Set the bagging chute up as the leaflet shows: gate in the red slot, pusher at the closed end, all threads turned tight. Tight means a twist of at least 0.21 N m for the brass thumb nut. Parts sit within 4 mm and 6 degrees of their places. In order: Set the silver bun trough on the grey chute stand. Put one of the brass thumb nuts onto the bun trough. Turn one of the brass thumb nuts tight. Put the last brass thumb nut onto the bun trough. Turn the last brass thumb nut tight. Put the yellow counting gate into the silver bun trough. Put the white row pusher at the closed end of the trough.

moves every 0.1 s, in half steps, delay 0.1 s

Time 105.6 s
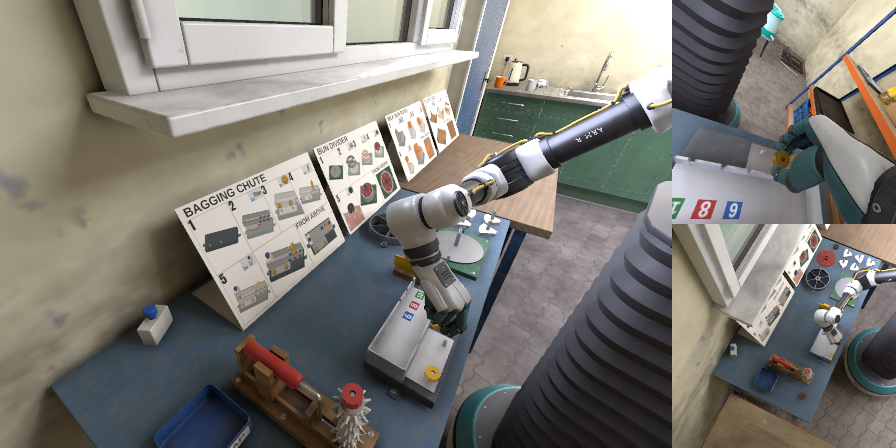C533 R556626347500600500567500426020t515529624i523564625m506564626r490542556l478542551e601574409

R519510495501484498500t500513497i500494499m500492497r500501500
R508504498500492500500t500511497i500496499m500493497
R504500497
R503498499
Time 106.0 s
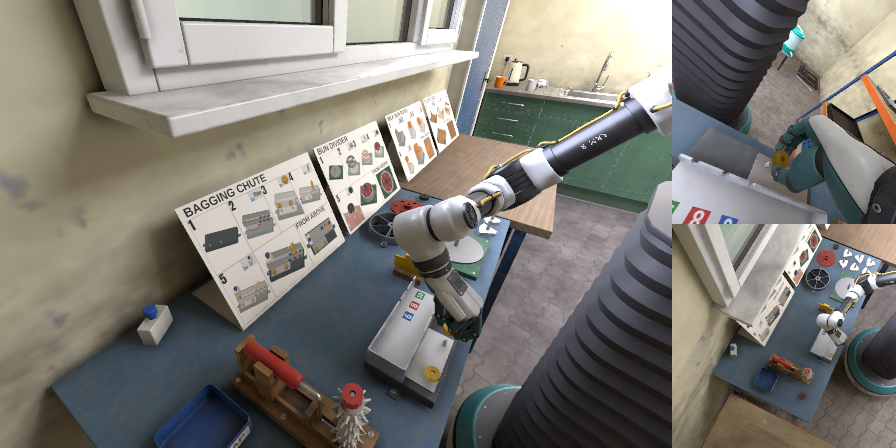C533 R560628346500600500578500437021t515528624i524563625m506565626r490543556l478542551e603578404

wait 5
R501498498
hold
R501496498
hold
hold
hold
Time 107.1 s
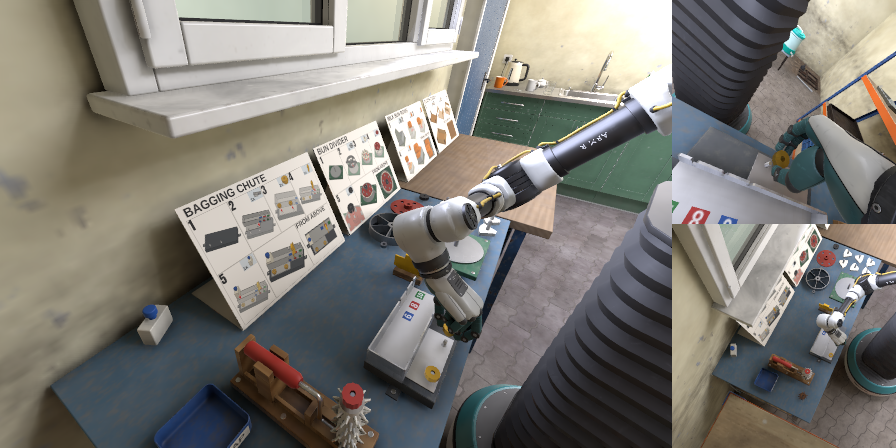C533 R560628346500600500578500437021t515528624i524564625m506565625r490543556l478542551e603578404

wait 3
R503512499
R504526497
R504530497
R502524497
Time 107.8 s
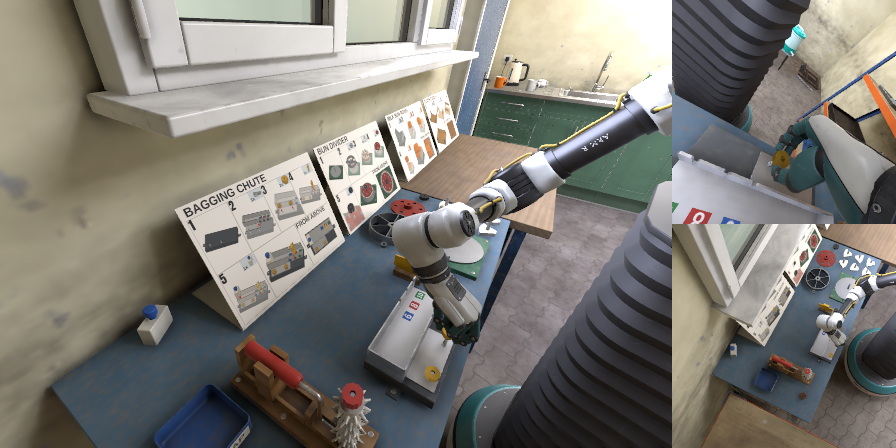C533 R561632345500600500578499437021t515528624i524564625m506565625r490543556l478542551e604579403

R501518498
R501514498
R502510501
R503506499
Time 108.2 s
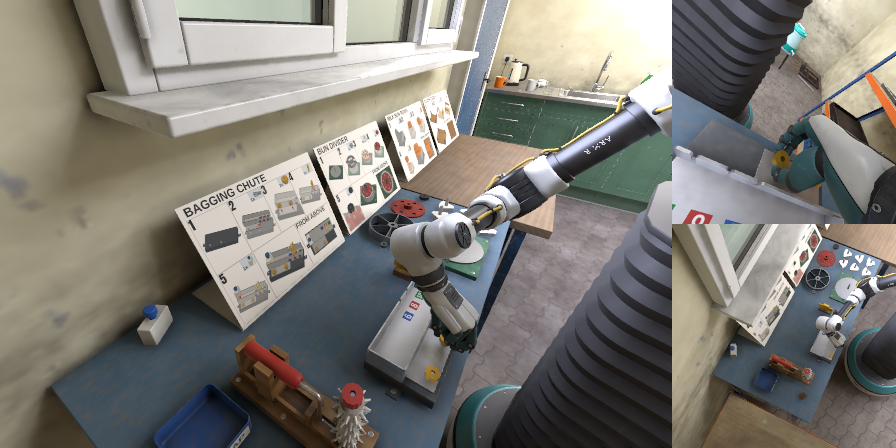C533 R560637345500600500578500437021t515528624i524564625m506565625r490543556l478542551e605581400

hold
hold
R503498499500538500500t500516495i499494498m500492497
R501496498500576500500
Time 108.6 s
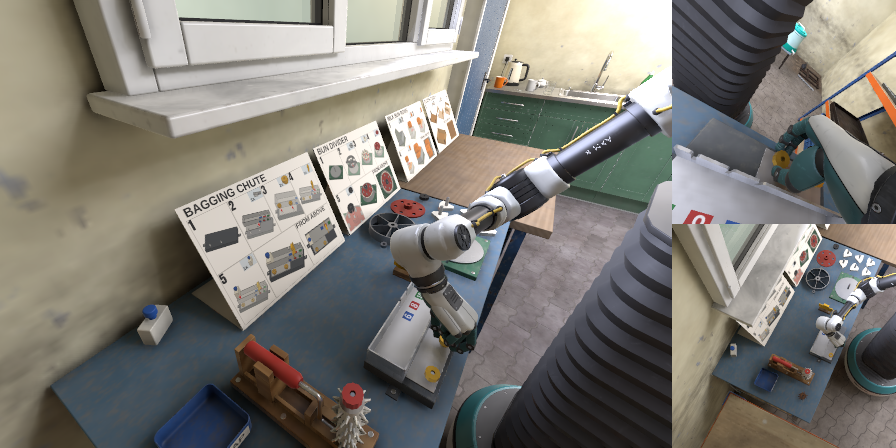C533 R560637345500600500576500435021t515528624i524563625m506564625r490543556l478542551e605582400

R502496501500594500500t501518495i498493498m500491497
R501496498500596500500t503520494i498491498m500488496
R501496498499596502500t504523493i498490497m500487495
R501496498499592502500t505522493
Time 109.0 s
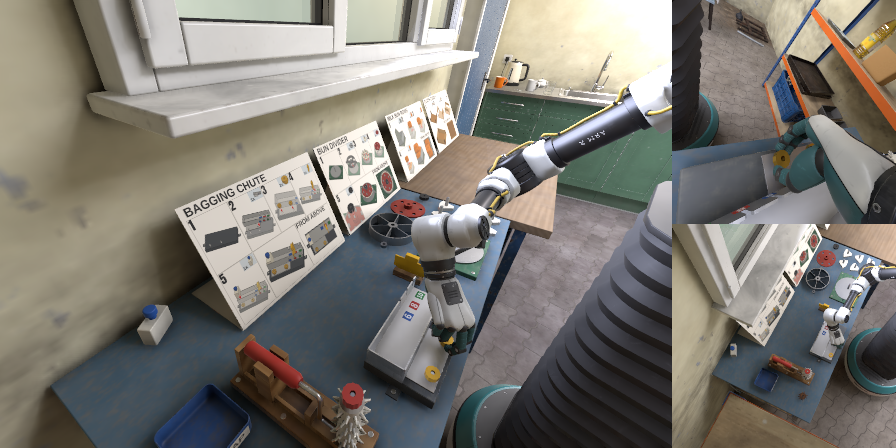C533 R561637345501600500519500402020t513530624i524563625m506565626r490543556l478542551e611576417

R501496498499592502500t504520494i498491497
R501498498499592502500t504516495i498492497m500489496
R501496498499594502500t503515496
R500496500502596501500
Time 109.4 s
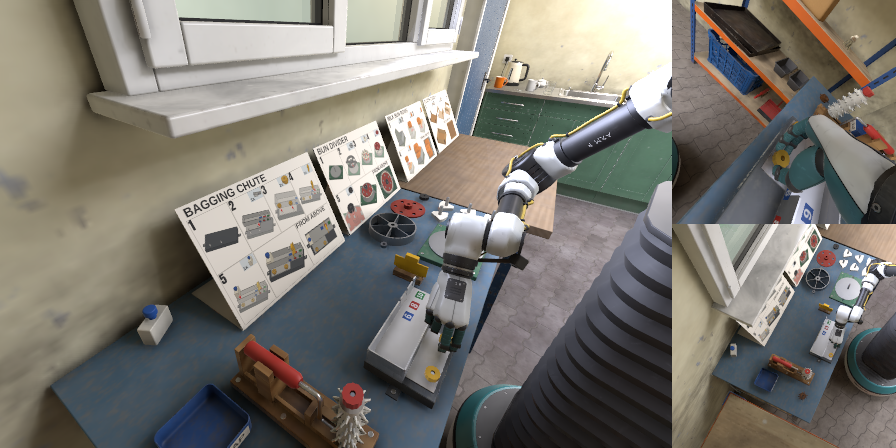C533 R561637345501600499447500415020t514530624i523564625m507565626r490543556l478542551e629581422

R500498500502596501500
R500496500502594501500
R500496500502566501500
hold
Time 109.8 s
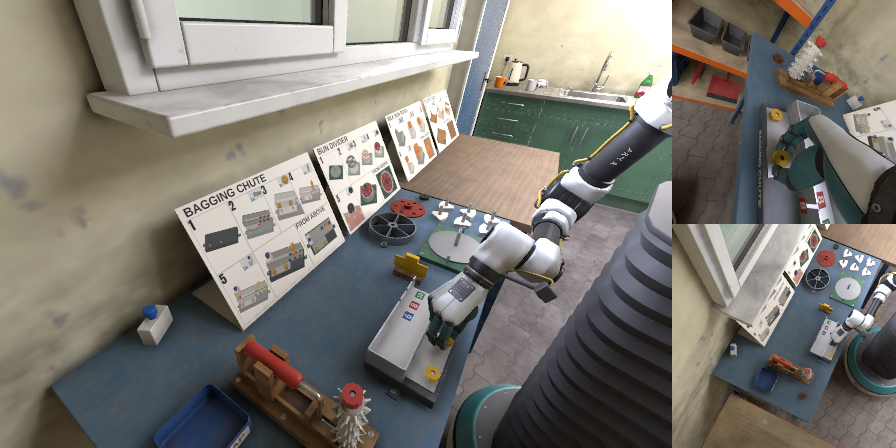C533 R560637345501600499408500461020t515529624i523564625m507565626r490543556l478542551e645591406

R501496503502506501500
hold
Rt501513496i499493498m499491497
R502498501502494501500t500505499i500497500m500496499
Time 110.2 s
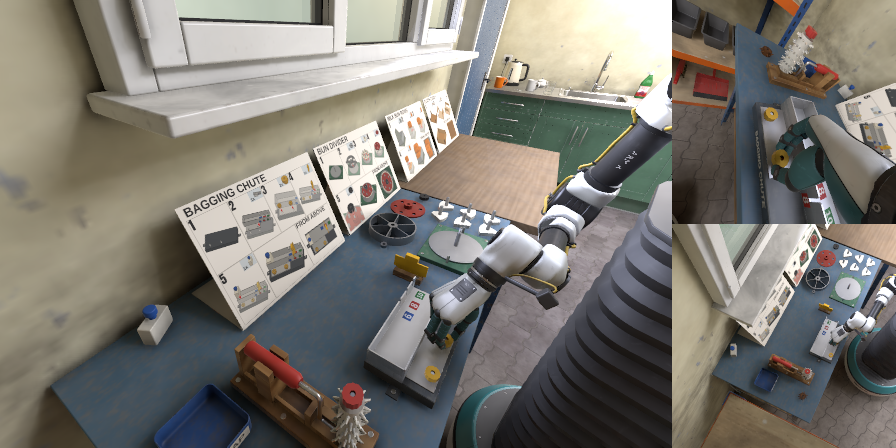C533 R560637345500600499407500464020t516529624i524564625m507565626r490543556l478542551e645592405

R503498502502484501500t499499500i500501500m500501500
R503498504500456500500t499497500i500502500m500503500
R501498503500422500500t499495500i499504500m500504500
R502498501500406500500t499493500i499506499m500506499r500498503l500500502
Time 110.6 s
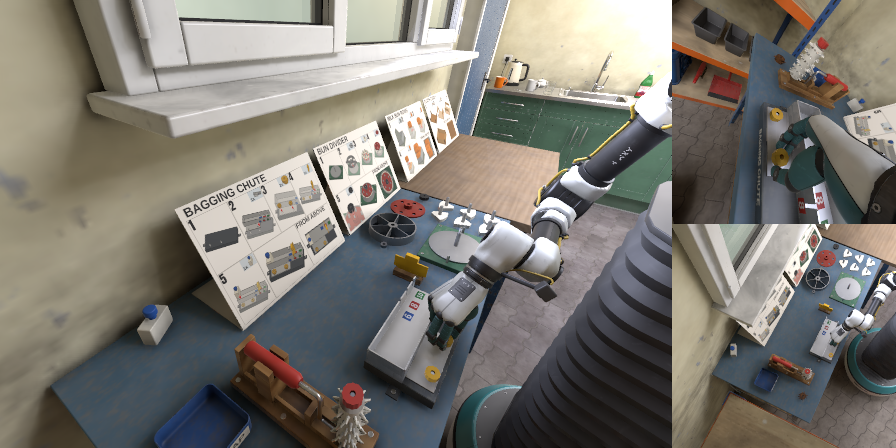C533 R561637346500600500418500443026t516527624i524568626m506568626r490543556l478542551e642590410

R501498498500406500500t500495500i499505499r500497504l500499503
R502496497500406500500i500504500m500502500r500498507l501498506
R500494496498406499500i501500500
R500496496499406497500m500499500r500500504l500500503
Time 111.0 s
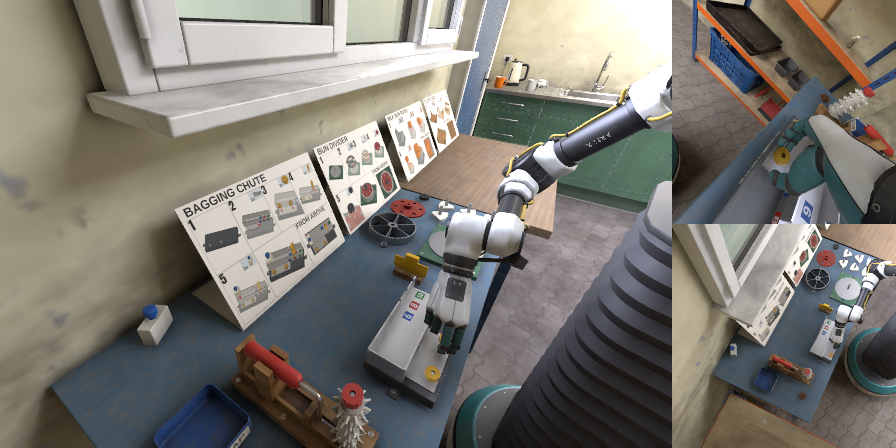C533 R561638346500600501472500404037t515522624i523574625m507573626r490540562l479540556e625578424

R499496497501404498500i500498500r500500502l500500502
R499494497498400499500r500500502
R499494497498396499500
R499494497498392499500l500500501
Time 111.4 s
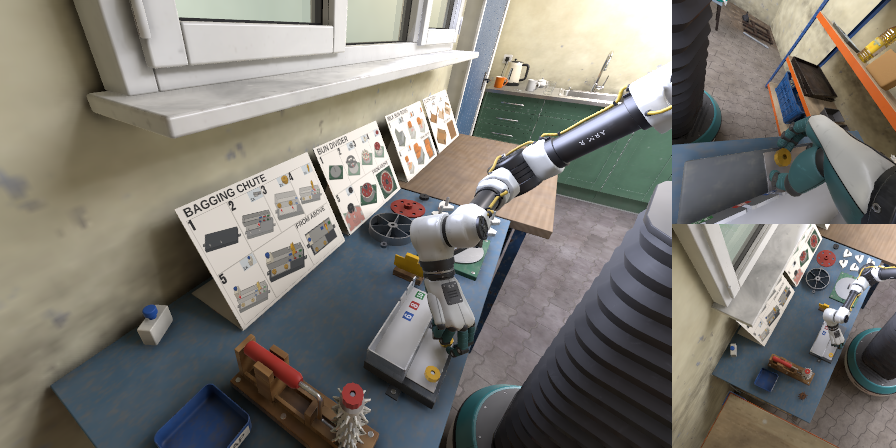C533 R560638346500600500540501408036t515521624i524572625m506572626r490540565l478540559e611576417

R500494496499416497500t499500500
R499494497501460498500
hold
Rt498497500
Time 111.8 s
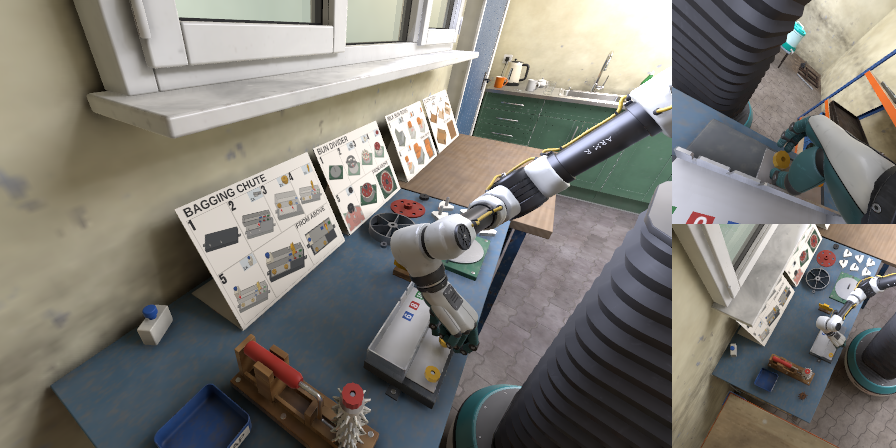C533 R561637346500600500577500436033t516524624i524572625m506572626r490540566l478540559e606581401

Rt498499500m500498500
R498496499t499503500i500496500m500494500
R496496500500504500500t500503500
Rt500503500i500496500m500494499
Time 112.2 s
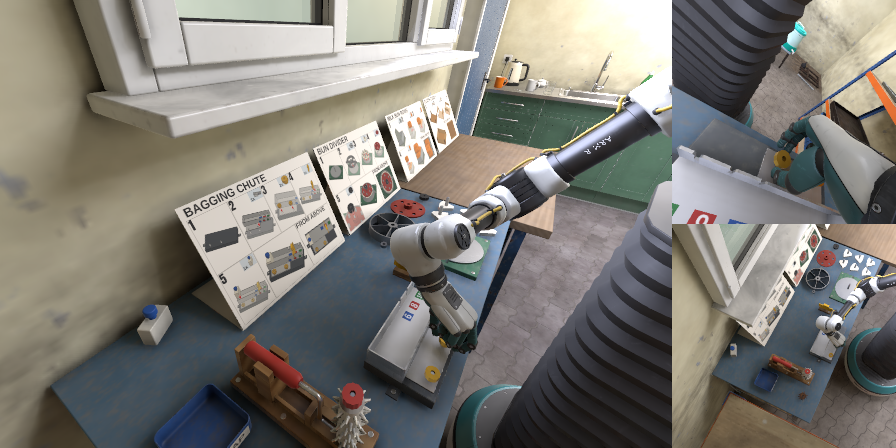C533 R560637346500600500577500436028t515526624i524570625m507568626r490540566l478540559e605581401

R498498499500498500500t500503500i500496500m500499499
R500498500500498500500t500503500i500496500
R500498500500504500500t500500501i500501500m500498499
R500498500500534500500t501511497i499494498m499491497r500500499l501500499
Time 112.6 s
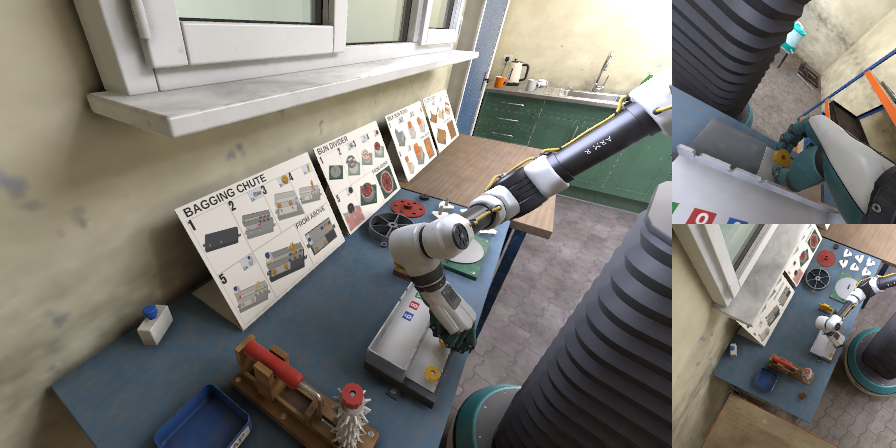C533 R560637346501600500576500436023t515530624i524567626m507569626r490540566l478540559e605581400

R500498500502576501500t503527489i498486495m499484494r500500497l501500498
R502496501502600501500t505536482i497480493m499478491l501500497
R502496501499602502500t504533484m499479491r500500497
R503496499499598502500t504530485m499480491r500500497l500500498
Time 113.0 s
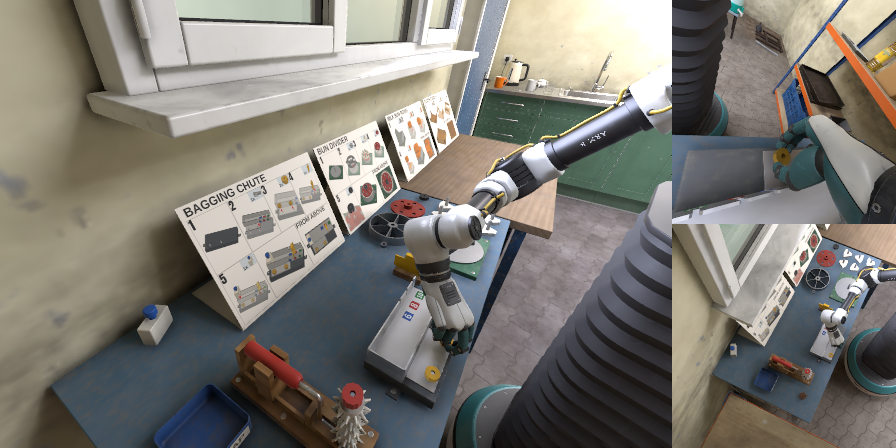C533 R560637346501600501532501405019t515534623i524566625m507568625r490540563l479540557e609577414

R501496498499594502500t504529487i498482494m499481492r500500497l500500498
R501496498499592502500t503526489i498483495m499482493r500500497l500501498
R501496498499592502500t502524490i498485495m499484493r500501497l500501498
R501496498501590503500t501519493i497488496m499487495l500501498
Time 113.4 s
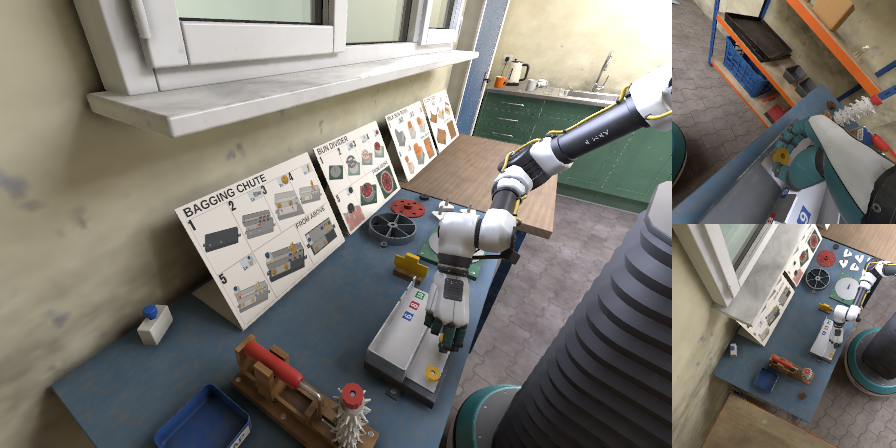C533 R561637346501600499458500409018t516533623i525566625m506567625r490540559l479541554e625578424

R499496497501592503500t501517494m500488496r500501498l500501498
R498496499502596501500t500511496i498492498m500492497r500501498l500501498
R498496499502592501500t499512496i498491498
R500496500503556502500r499501499
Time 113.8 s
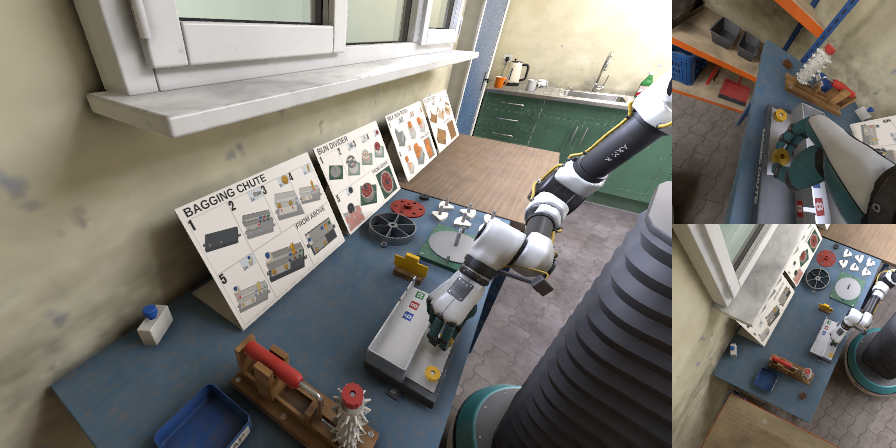C533 R561637346501600499410500456020t516531624i524566625m506566625r490542557l478542551e643590409

R499496502t499517494i498490497m500491496r499501499
R498496503502502501500t500519493i498489497m500489496
Rt501522491i498488496m500488495
Rt501526490i497486496m500487495r500501500
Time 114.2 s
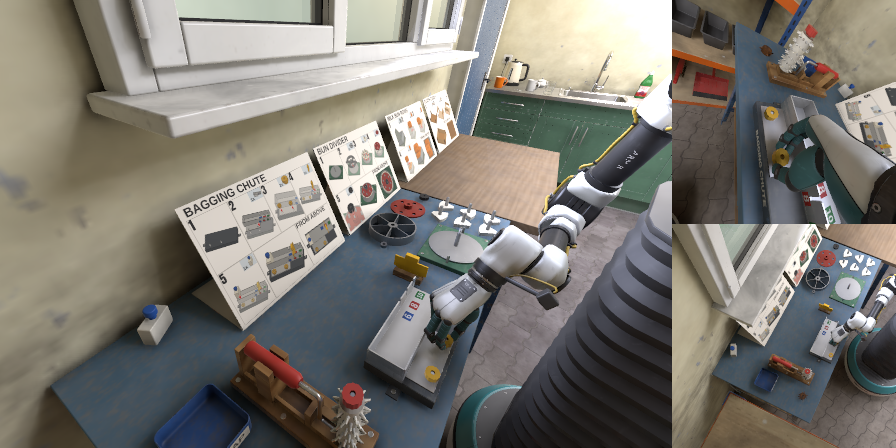C533 R561637345500600499407500464019t516531624i524566625m506566625r490542556l478542551e645592406

R499496502502498501500t500518494i498490497m500491497
R497496501502490501500t500505498i499497499m500497499r500500499
R497496501502476501500t500498500i500501500m500501500r500499500
R497496501502444501500t499497500i500504500m500503500
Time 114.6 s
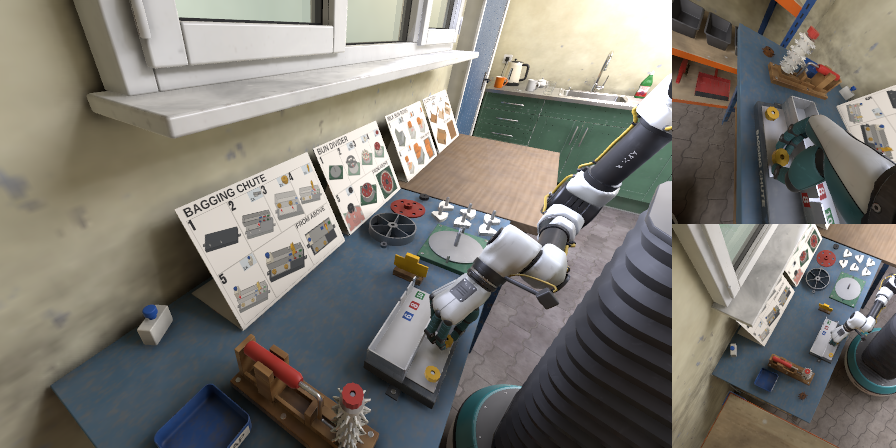C533 R561637345500600500408500460021t517530624i524566625m506566625r490543556l478542551e645592406

R498496499500414500500t499494500i500505500m500506500
R500496500500404500500t498493500i500506500m500506500r500499502l500499501
R501496498498404499500i500503500m500503500r500499506l501498505
R502496497498406499500r500499505l500499504
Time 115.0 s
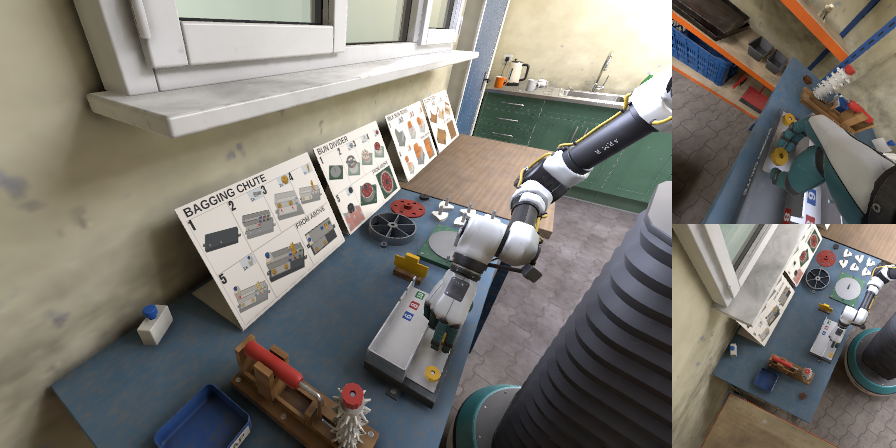C533 R560638346500600501453501412035t515522624i524573625m506572625r490541559l478540553e627580423

R500496496498406499500i499499500l500499502
R500496496498406499500r500500502l501498503
R499494497498402499500i500499500r500500502
R498494499498398499500r500500502
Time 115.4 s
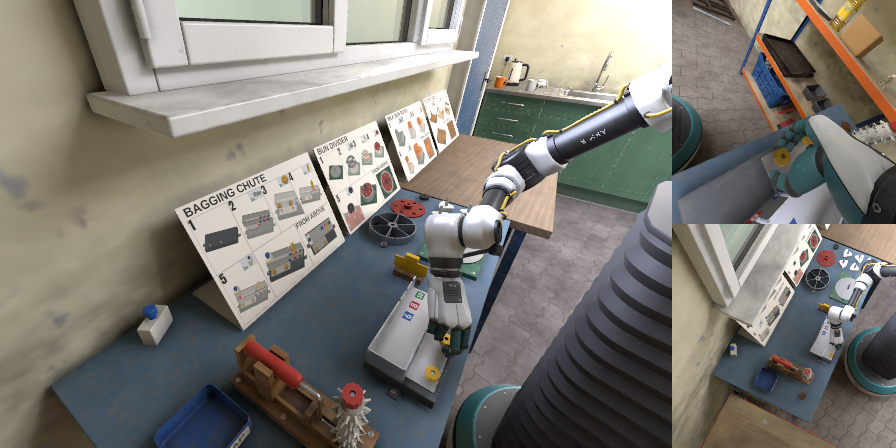C533 R560638346500600501510501400036t515521624i523572625m506572625r490541562l479539557e616575422

R499494497498394499500r500500502l500500501
R500494496498394499500r500500502l500501501
R499494497498426499500r500500502
Rt498497501l500501501
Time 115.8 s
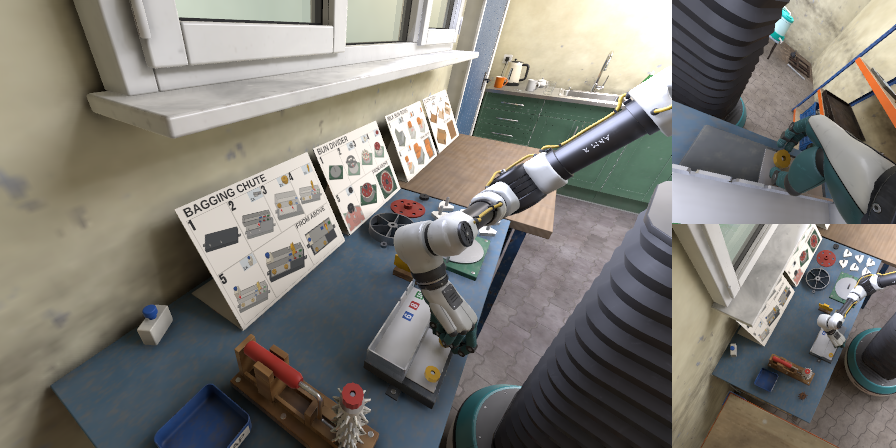C533 R560638345500600500573500432032t517524624i524572625m506572625r490540565l479539559e607580404

Rt498496501
R499496502500498500500t497495501
hold
Rt499503500i500496500m500496500
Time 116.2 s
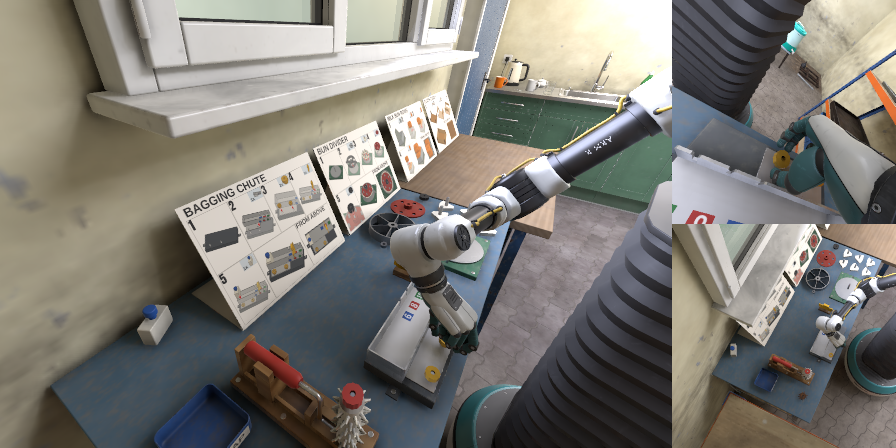C533 R560637346500600500577500436033t515524624i524572625m506572625r490540566l478539559e605581400

R496496500500502500500t500505500
R497496501498506499500t500505500i500495500m500495500
R500496500498502499500t500504500i500495500m500495500
R503496499500496500500i500498500m500501500
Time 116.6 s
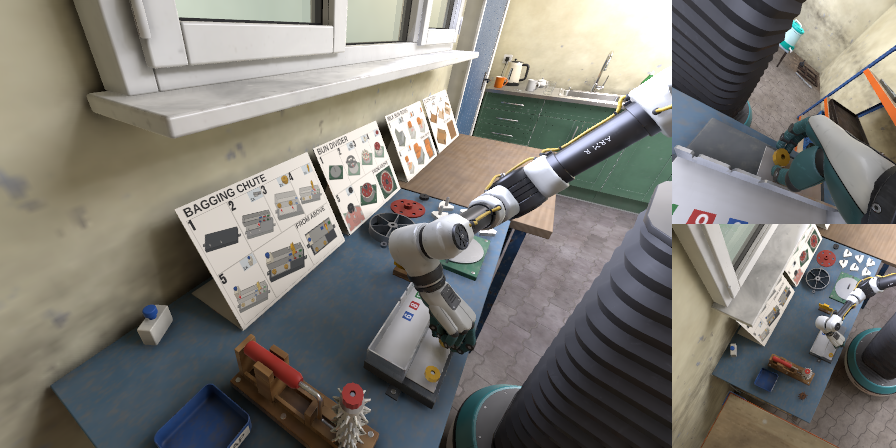C533 R560637346501600500576499435023t515529624i524567626m506568626r490540566l479539559e605581401

R501496498502498501500t501509497i499496499m500496498r500500499
R500498500500508500500t502522492i498489497m499489496r500500497l500500497
R502498501499546502500t502525490i498487496m499486495l501500497
R502496501499586502500t502521492i498488496m500488496r500500497
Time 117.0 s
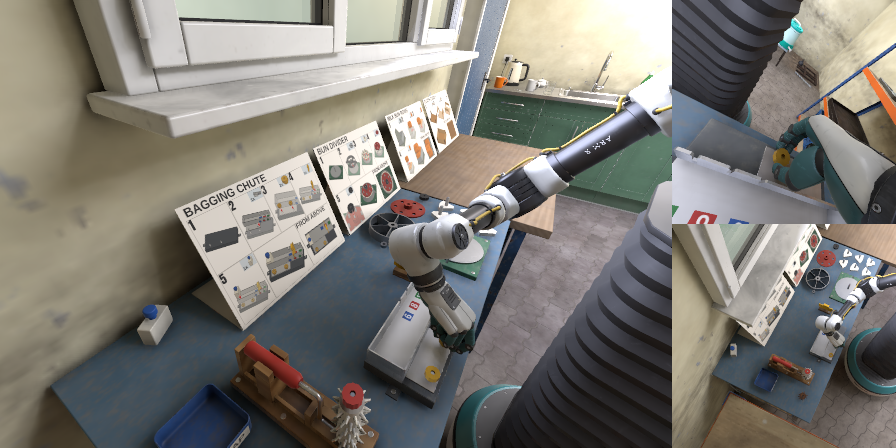C533 R560637346501600500572500431019t515532624i524566625m506567625r490540564l478539558e605581401

R503496499499602502500t502524491i498485495m500486495r500500497l501501498
R503496499500602500500t503526489i497484495m500485494l501501498
R501496498500596500500t503529487i497483494m499483493r500500497l500500498
R501496498499592502500t504527489i497484495m499484494l500500498
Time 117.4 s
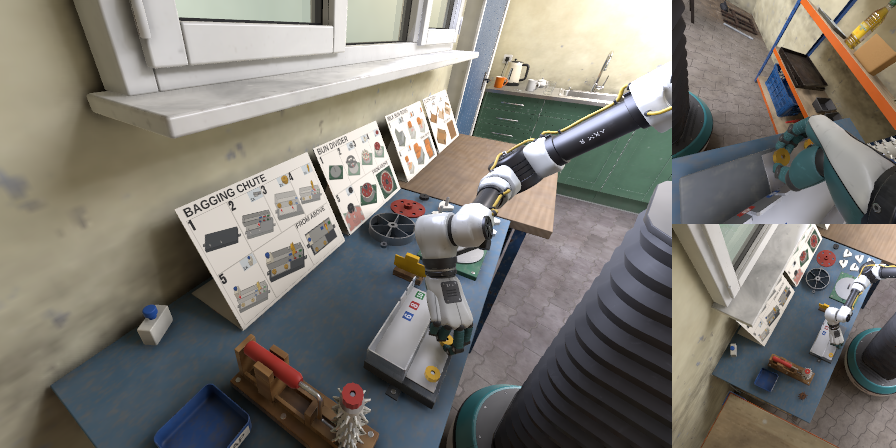C533 R560637346501600501509501400019t515533623i524566625m506567625r490540561l479540555e612575420

R501496498499590502500t503526489i497484495m499485494r500501497l500500498
R499496497501588503500t503525490i497485495m500486495l500501498
R499496497501588503500t501517494i498489496m500490496r500501498l500501498
R498496499501594503500t500514495i499490497m500492497r500501498
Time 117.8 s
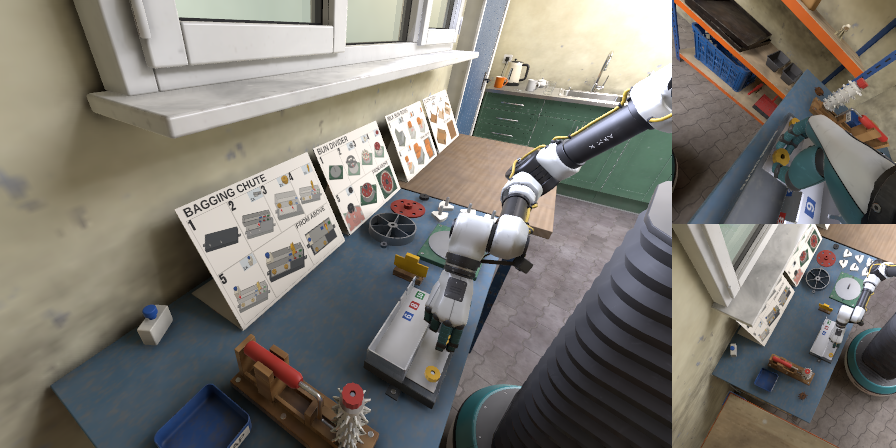C533 R561637346501600500447500415019t516532624i524566625m506566625r490541558l479541552e627579423

R498498499502600501500t499513496i499491498m500493498l500501499
R498496499502582501500r499501499
R498496499502544501500t500516495i498490497m500492497r499501499
Rt500515495i498492497m500493497
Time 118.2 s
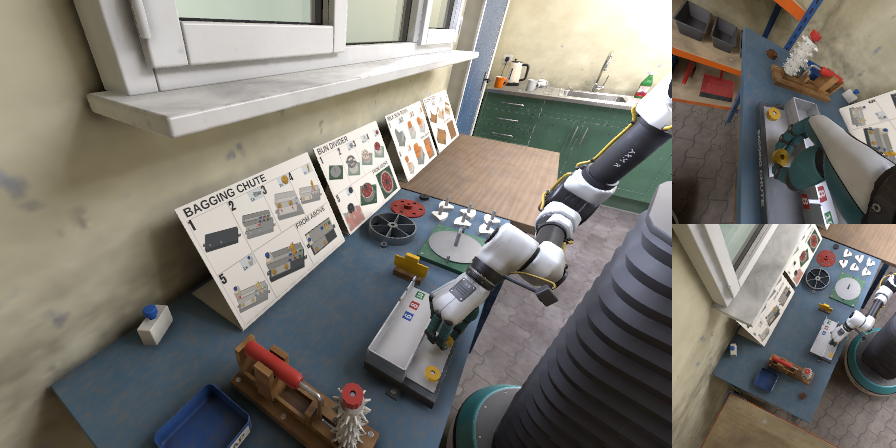C533 R561637345501600499407500462020t515531624i525565625m506566625r490542556l478542551e644591408

Rt501517494i498491497m500492497
Rt501520493i498490497m500492497
R499496502502496501500t500511497i499495499m500495499
R497496501502488501500t500501500i500499500m500499500
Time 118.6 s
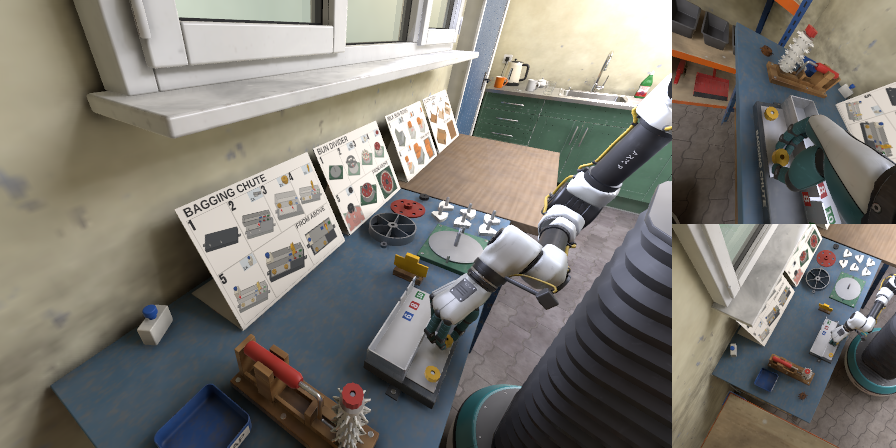C533 R561637345501600499407500464020t516531624i524565625m506566625r490543556l478542551e645592406

R497496501502468501500t500498500i500502500m500502500
R497498501502434501500t499496500i500504500m500504500
R497498501500410500500t498493500i500506500m500507500r500499502l500499501
R498496499500402500500t498493500i499505500m500504500r500499504l501498503
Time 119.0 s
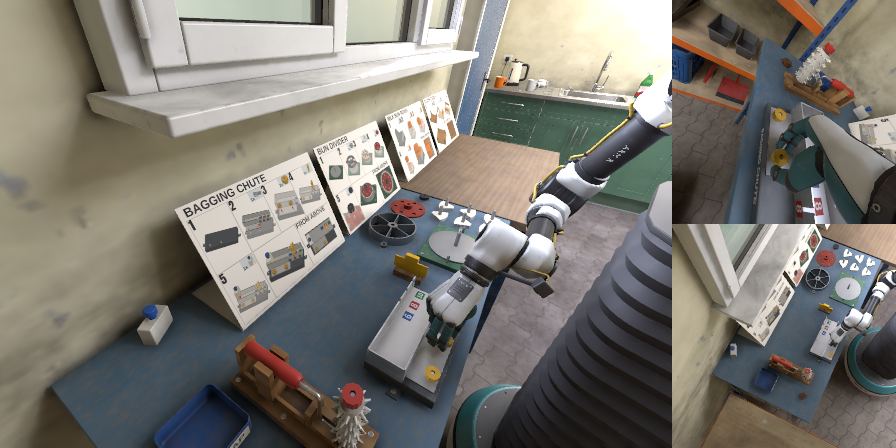C533 R560638346500600500423500436027t516527624i525569625m506569625r490543556l478542551e640588413

R501496498500404500500t499496500i499502500r500498507l501498505
R502496497498406499500
R502496497498406499500r500500504
R499496497498404499500r500500502l500500502
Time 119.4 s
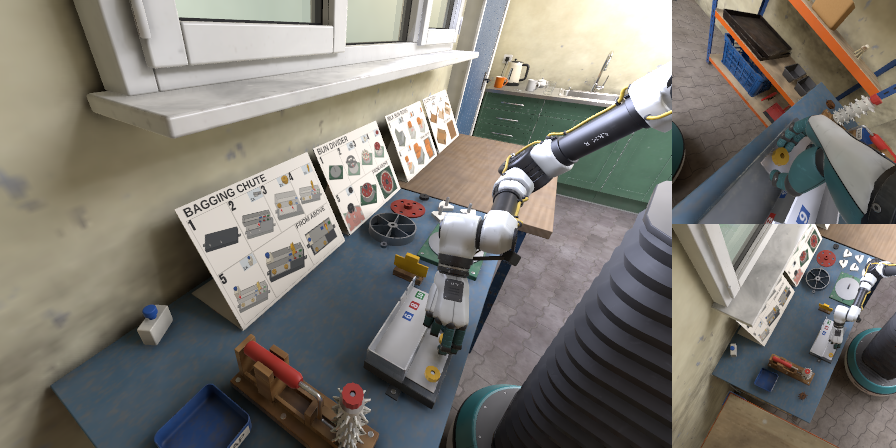C533 R560638346500600501481501402035t515522624i524572625m506572625r490540563l479540556e622577424

R499494497498400499500r500500502
R499494497498398499500r500500502l500500502
R499494497498392499500r500500502l500500502
R501494498499402497500
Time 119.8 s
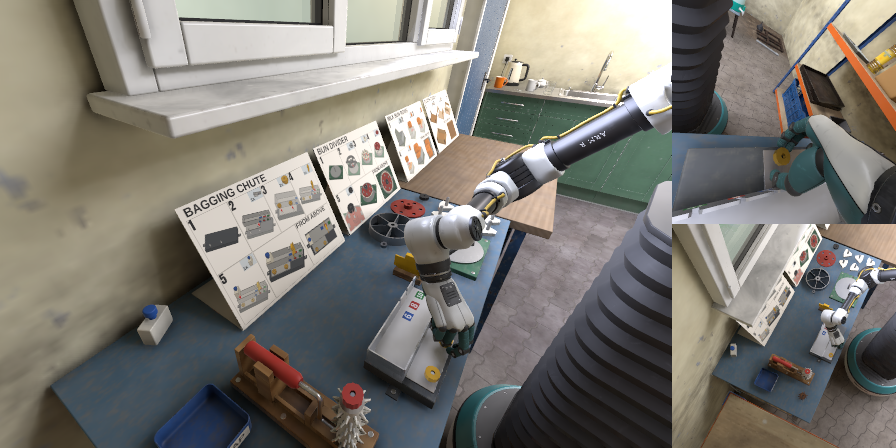C533 R560638346500600501550501413034t516523624i524572625m506572625r490540565l478539558e610577414

R499494497499440497500
Rt498496500
Rt498495500
R499496502
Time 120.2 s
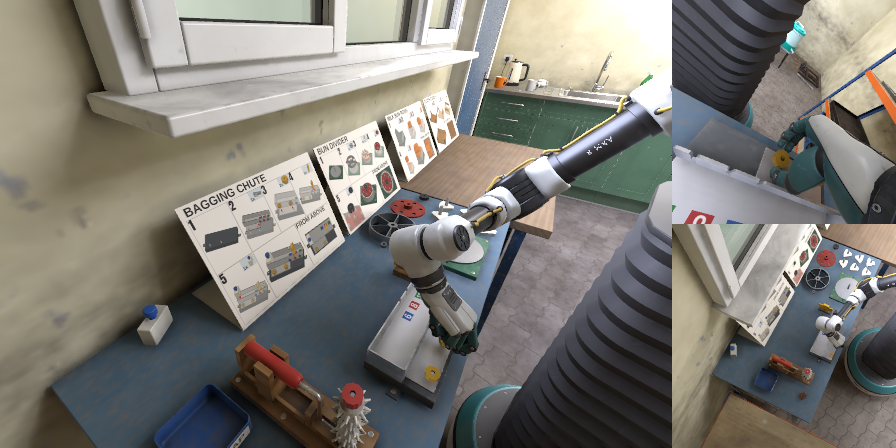C533 R560637346501600500577500436032t516525624i524572625m506572625r490540566l478539559e605581400

Rt499502501i500495500m500495500
R497496501499502502500
R499496502499504502500t500503500i500495500m500495500
R502496501500500500500t500504500i500495500m500499500
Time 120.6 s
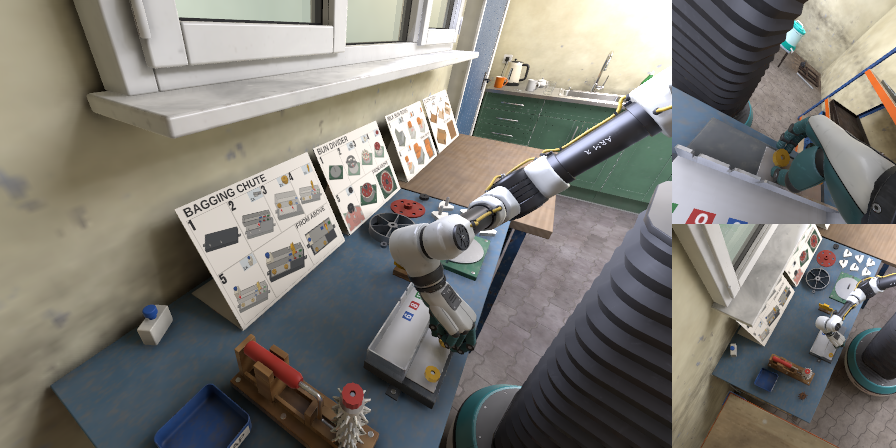C533 R560637346500600500576500435026t515528625i524568626m506569626r490540566l478539559e605581401

R502496501500496500500t500507498i499497499m500496498r500500499l501500500
R500498500500500500500t502520494i499491497m500490496r500500497l501500498
R500498500500518500500t503530487i498485494m499484493
R502498501500558500500t504533485i498482494m499482493r500500497l501500497
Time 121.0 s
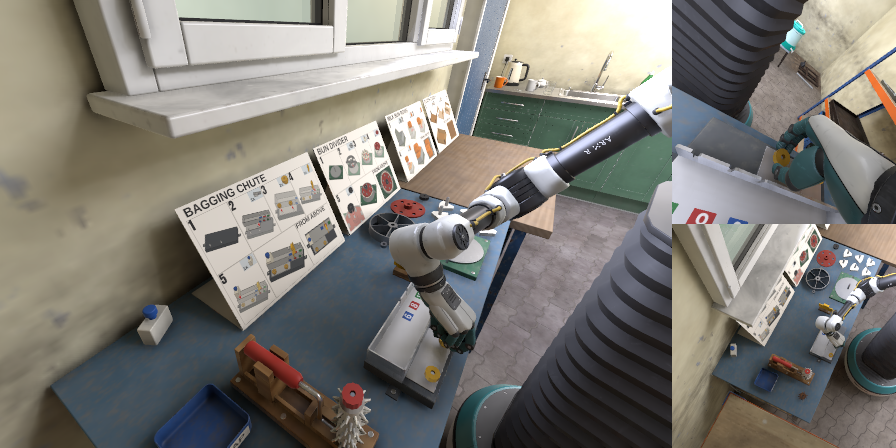C533 R560638346500600500573500432019t515532624i524566625m506568625r490540564l479539558e606581402

R502496501499592502500t504532485r500500497
R502496501499602502500m500482493l501500498
R503496499499600502500t503529487i496483494m500483493r500500497l500500498
R501496498499596502500t503526489i496484495l500500498
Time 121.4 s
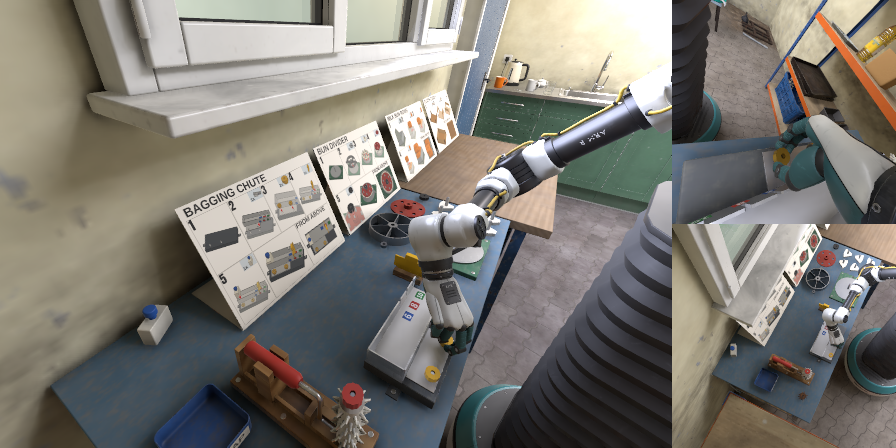C533 R560638346500600501514501401018t515534623i525566625m507568625r490540561l479540555e613575421

R501496498499594502500t503523490i497485495m499485494r500501497l500500498
R499496497499590502500t502522491i498486495m499486494r500501497l500501498
R499496497499590502500t501520492i498487496m499487495l500501498
R498496499501590503500m500488495r500501498
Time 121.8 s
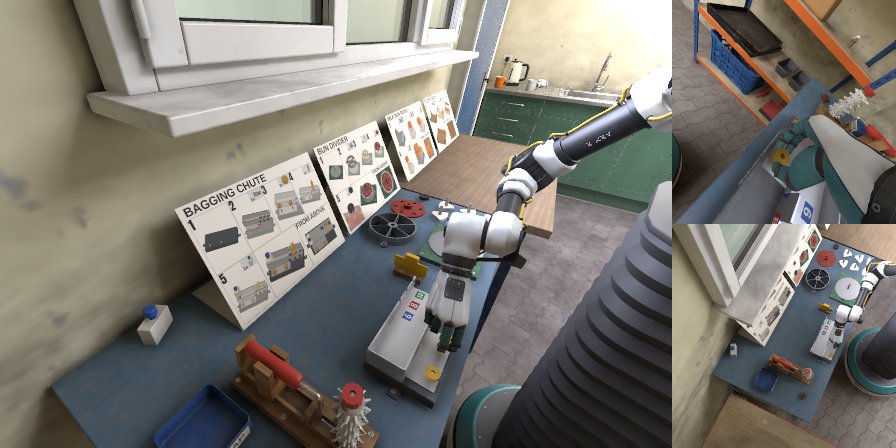C533 R561638346501600500456500410019t517533623i525566625m506567625r490541558l479540552e624577424

R498496499502594501500t500520492m500489496l500501499
R498496499502598501500t500521492i497486496m500488496r500501499
R498496499502572501500t499523491r499502499
R497496501503534502500
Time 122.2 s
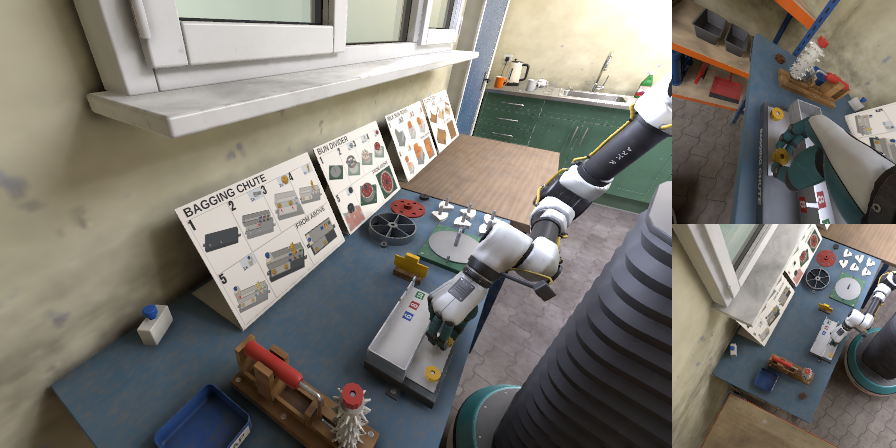C533 R561637345501600499408500460019t517532624i524566625m506566625r490542556l478541551e644591407

hold
R498496503502500501500t499522492i498488496m500490496
hold
Rt499519493i498490497m500492497
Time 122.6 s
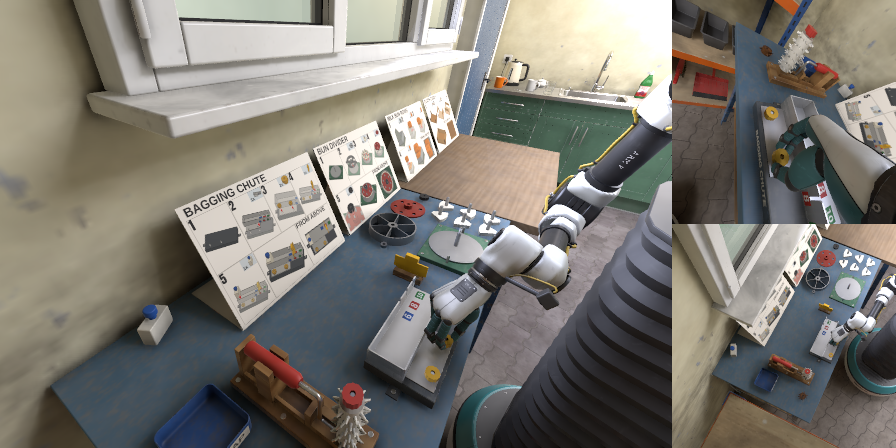C533 R561638346500600499407500464019t517532624i524566625m507566625r490543556l478541551e645592406

R497496501502494501500t499509498i499495499m500496499
R497496501502486501500t500499500i500501500m499500500
R497496501502458501500t500498500i500503500m500503500
R497498501502424501500t499497500i500505500m500505500
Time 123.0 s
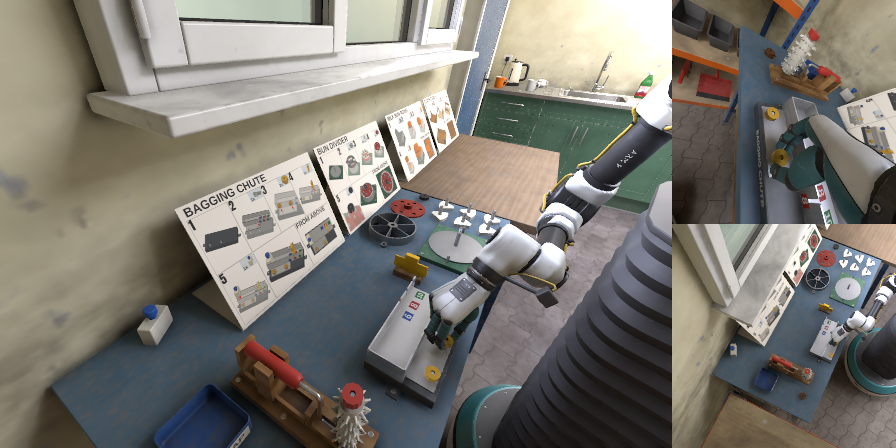C533 R560637346500600500412500452023t518529624i524567625m506567625r490543556l478541551e643590410

R498498499500406500500t498493500i500506500m500507500r500499502l500499502
R501498498501402498500t497493500i500504500m500503500r500498506l500499503
R502498497501404498500t498495500i500501500r500499504l501497504
R502496497498408499500r501497504l501499505
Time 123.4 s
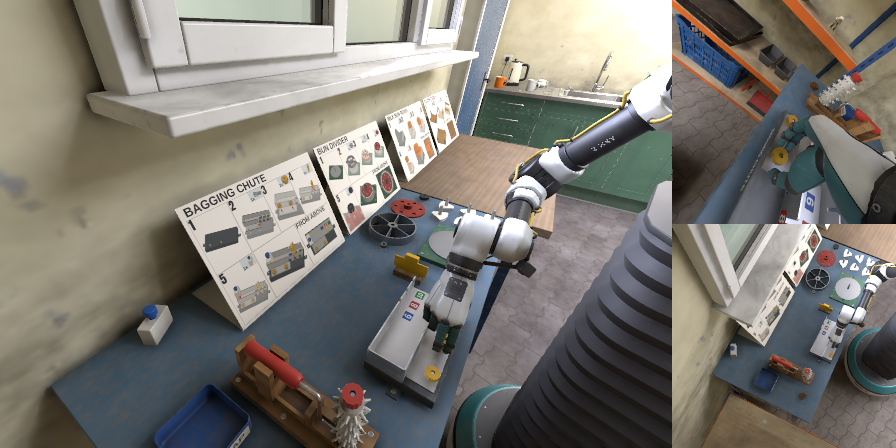C533 R560638346500600501455501411035t516522624i524573625m506572625r490541560l478540554e629581422

R500494496498408499500r501498504
R501496498499404497500l500501503
R499496497499398497500r500500502l500500502
R500494496498394499500r499500502
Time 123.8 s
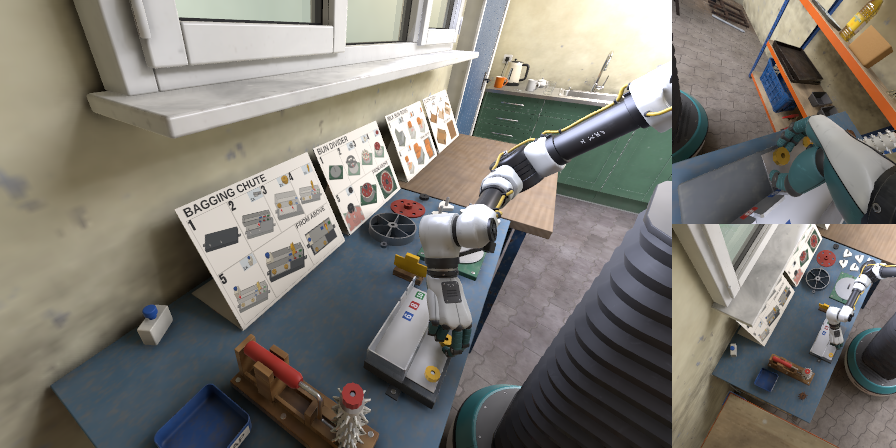C533 R560638346500600501520501402036t515521624i524572625m506572625r491539564l478540558e614575421

R500494496498392499500r499501501
R501494498499412497500r500501501
R499494497499454497500t497497500
Rt496495500
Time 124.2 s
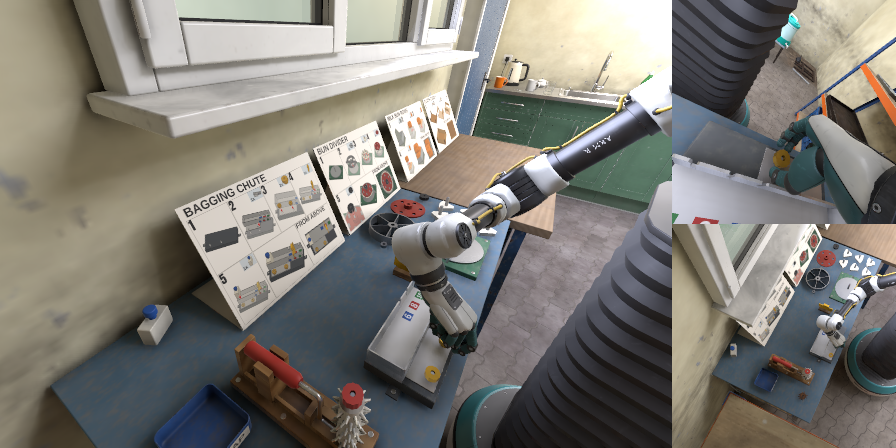C533 R560638346500600500575500434032t517525624i524572625m506572625r490540566l478539559e606581402

hold
Rt496494501
Rt498502501i499495500m500495500
R498496499500504500500t499503501
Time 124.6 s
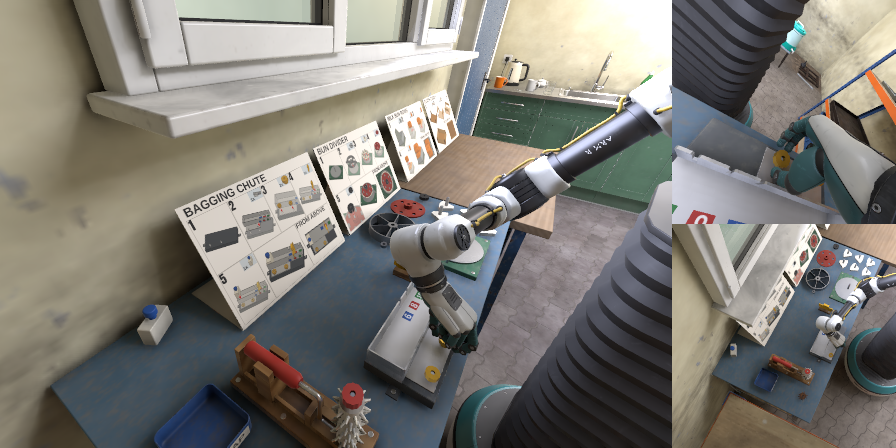C533 R560637346500600500577500436031t515525624i524572625m506572625r490540566l478539559e605581400

R498498499t500505500i500495500m500495500
R501498498498498499500i500495500m499500500
Rt501504499i500498500m500497499
R503496499500500500500t502516495i499493498m500492497r500500498l501500499
